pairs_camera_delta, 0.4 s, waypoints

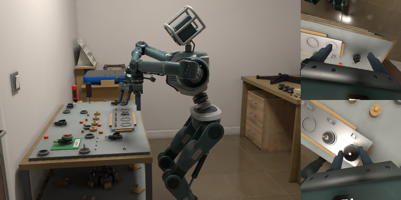R -175 10 2017, -23 97 -6, -78 -15 61, 48. L -65 28 1618, 2 97 24, 10 24 -97, 110. Base. Camera 585, -2 -97 -24

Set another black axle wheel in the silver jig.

R: position x=+6 y=+23 z=+2 rotation rx=-0.1 ry=+0.1 rz=-0.2 grip=-10 | L: position x=+0 y=+0 z=+0
